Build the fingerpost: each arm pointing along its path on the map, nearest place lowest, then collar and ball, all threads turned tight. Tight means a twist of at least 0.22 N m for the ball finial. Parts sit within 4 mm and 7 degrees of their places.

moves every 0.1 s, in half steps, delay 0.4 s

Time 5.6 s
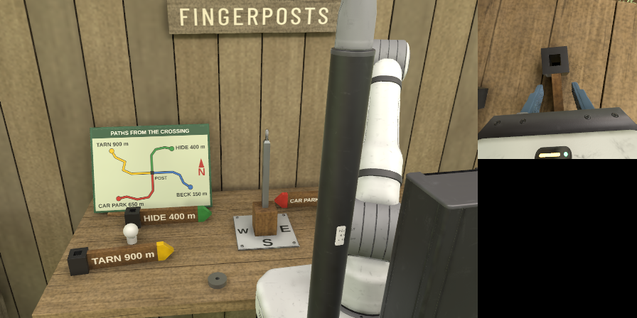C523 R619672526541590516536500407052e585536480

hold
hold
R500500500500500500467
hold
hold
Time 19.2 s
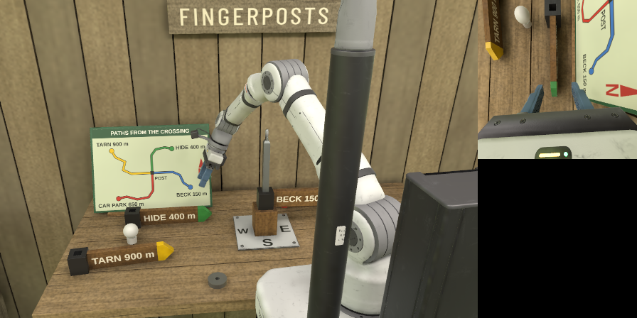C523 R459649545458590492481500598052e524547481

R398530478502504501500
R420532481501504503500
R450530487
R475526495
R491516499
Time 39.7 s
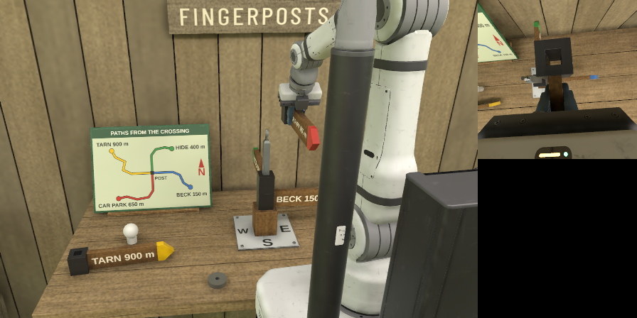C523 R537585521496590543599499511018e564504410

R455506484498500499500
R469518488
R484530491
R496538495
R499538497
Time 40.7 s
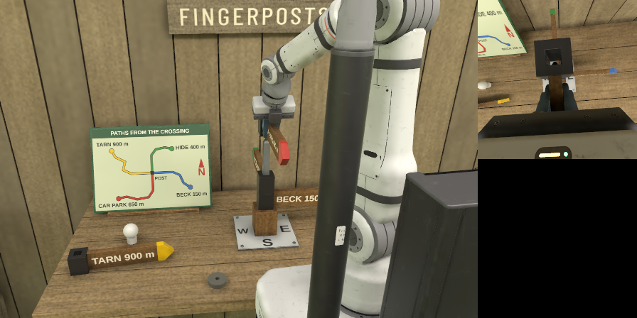C523 R519594514496591542599500511018e562504414

R501528496
R502526497497500501500
R502514497
hold
hold
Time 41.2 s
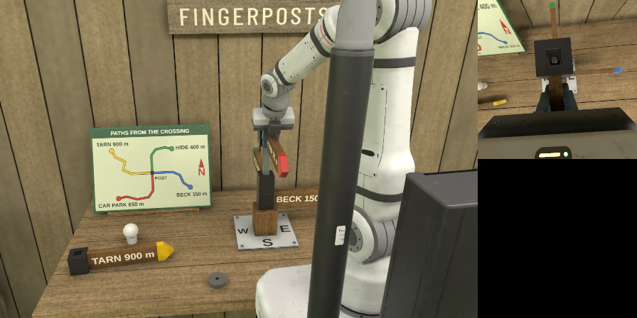C523 R519602514495590543599500511018e560504417

R499508497
R498520499
R497530501
R497534501
R501548498
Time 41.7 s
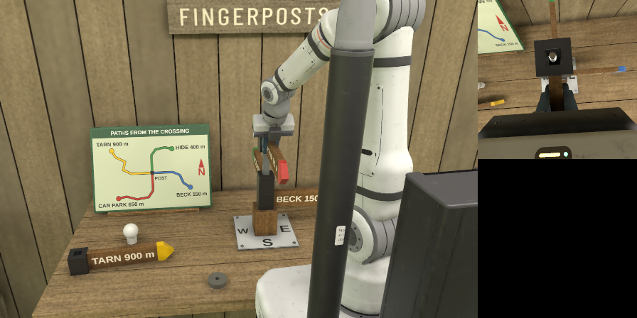C523 R519606514495591542599500511018e559504419

R501558498
R499554497
R499540497
R499528497
R501518498
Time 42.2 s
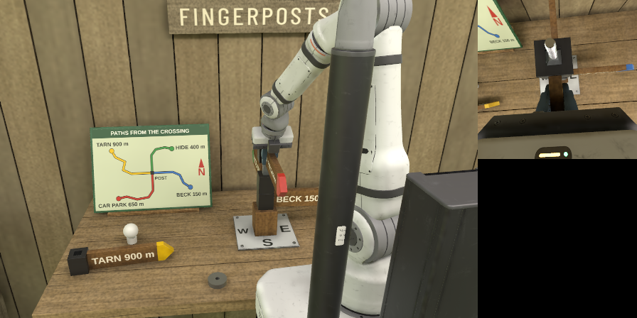C523 R519617514495591542599500511018e556505425

R499510497
R499506497
R501504498
hold
hold
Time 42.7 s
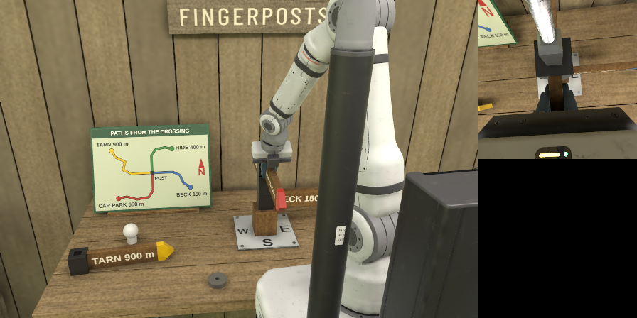C523 R519626515495591542599500511018e553507432

R500496500500500500500
hold
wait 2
R500500500498500499534
hold
R501502498
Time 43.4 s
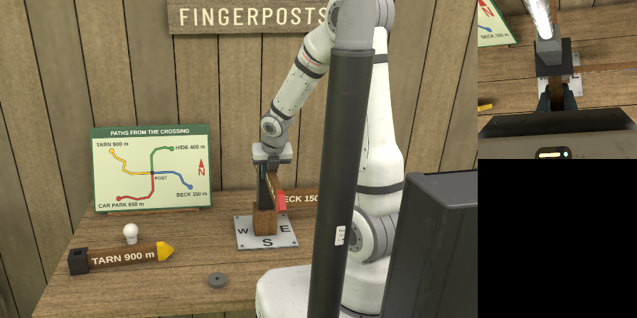C523 R519627515495590542599501511018e552507432

hold
hold
hold
hold
hold
hold
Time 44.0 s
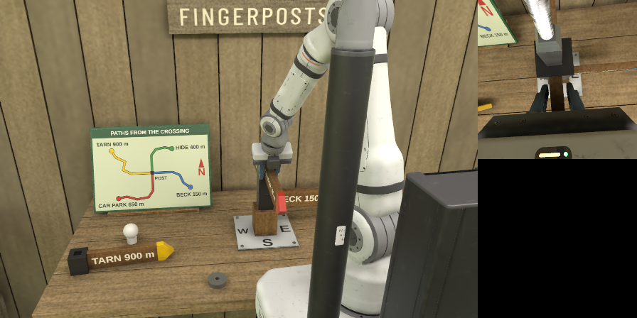C523 R519627515495591542599500511037e552507433

hold
R500498500
R500496500
R499490497500502500500
R501478491500506500500
R501460488500512500500
R500444486500526500500
R497438486501540498500
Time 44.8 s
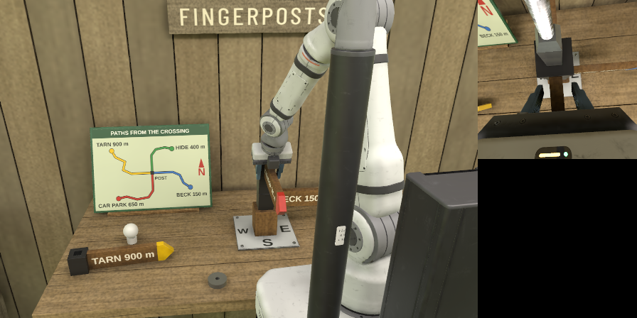C523 R519627514495591542599500511052e552507432

R495438489501550498500
R490444490500558500500
R479454488500566500500
R467466484500572500500
R456480482501574498500
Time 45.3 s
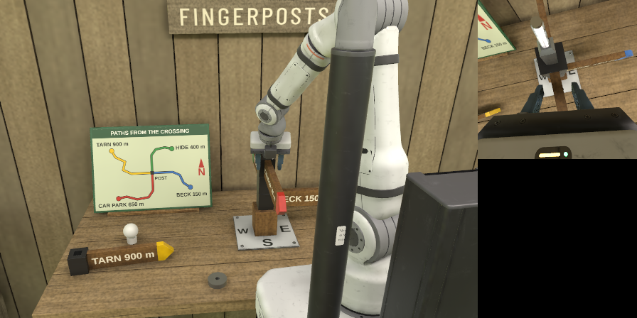C523 R519616511503591542600500493052e555505425

R448494481501574498500
R440508478500574500500
R434518476500576500500
R432522475500576500500
R431526474500576500500
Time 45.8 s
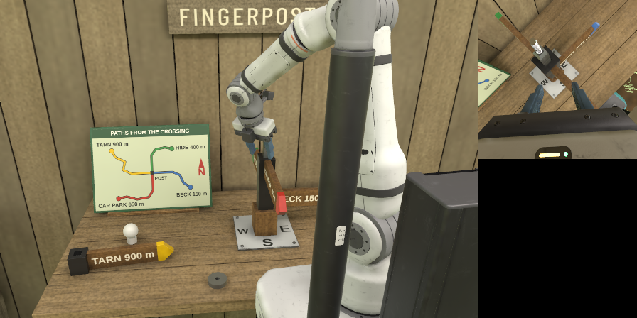C523 R512605508526591534579500439052e550506426

R429528473500574500500
R426530473500574500500
R423532474500574500500
R421534474500576500500
R421538474500576500500
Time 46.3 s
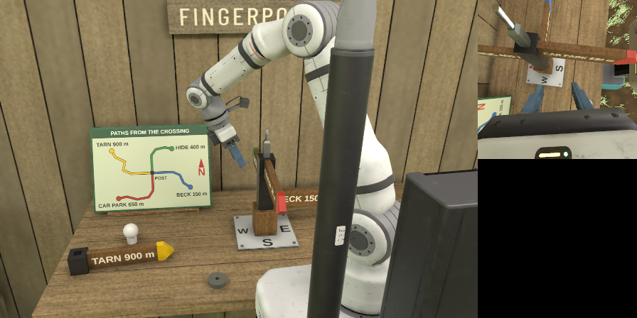C523 R495610501541590510524500403052e532514439

R418540475500576500500
R415540475502574501500
R413540474502574501500
R412542476501576503500
R411544477499576502500
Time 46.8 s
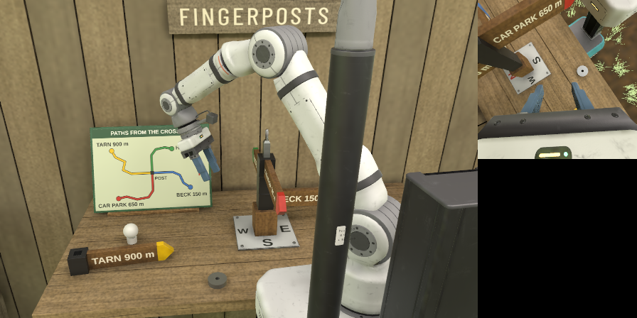C523 R475618494539590482458500409052e517526450

R412544480500576500500
R410544479502576501500
R410544479502576501500
R410542482501576503500
R409544483501576503500
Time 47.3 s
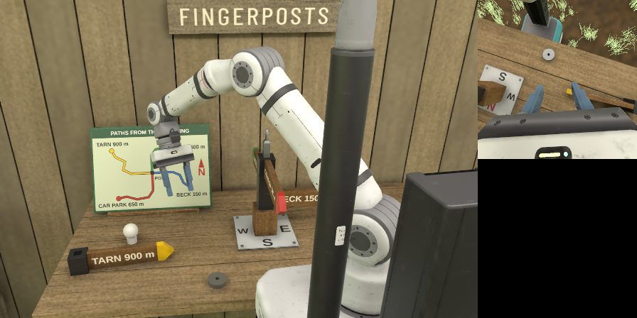C523 R455628488522590463414500449052e507537457

R409546483502576501500
R411546485502576501500
R410544486502574501500
R410544489502576501500
R412544490503576502500
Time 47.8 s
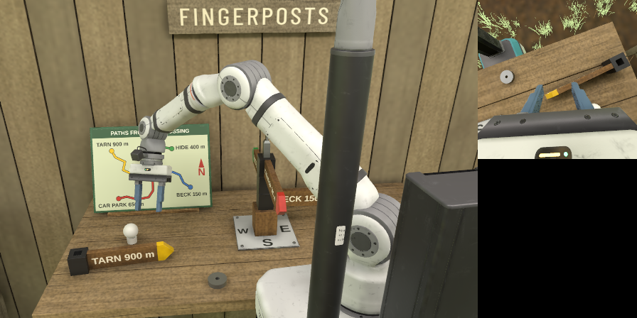C523 R429640482492590457402501521052e500544458

R416542491503574502500
R424540491503566502500
R437538493503554502500
R455538495502542501500
R471532499502526501500
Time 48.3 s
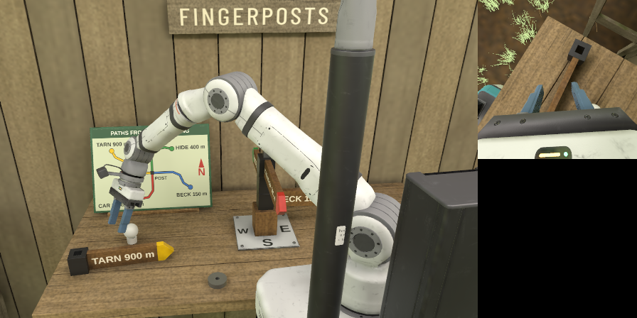C523 R406652478467590472437501577052e493550454

R486526500502514501500
hold
R500502500
R500498500
hold
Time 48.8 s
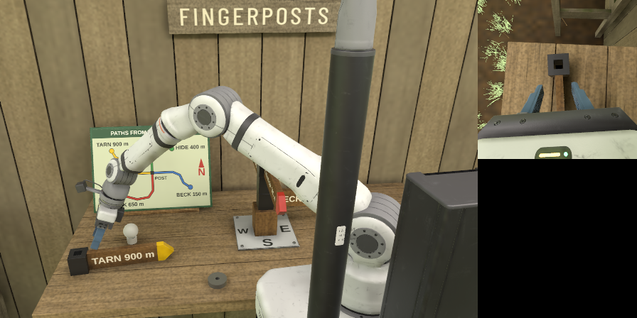C523 R392662476458590489475501597052e485557449

hold
hold
hold
R502500501
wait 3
R497512501
R494528501
R494552501
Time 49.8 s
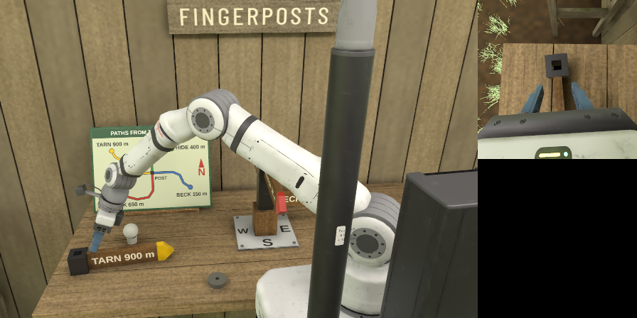C523 R391664476457590490478500597052e485558449

R494564501500498500481
R496562499
R498552499
R500538500
R500526500
R500512500
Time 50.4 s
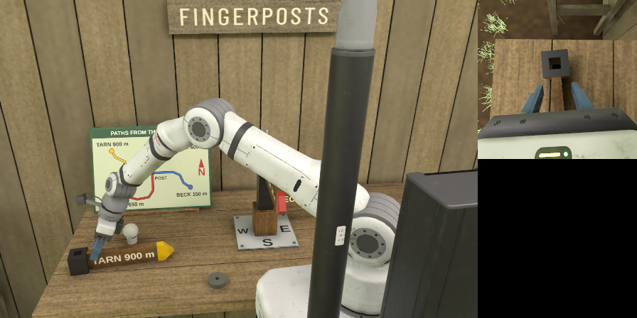C523 R390673476458590490477500597052e482564450

hold
hold
R500500500500500500467
hold
hold
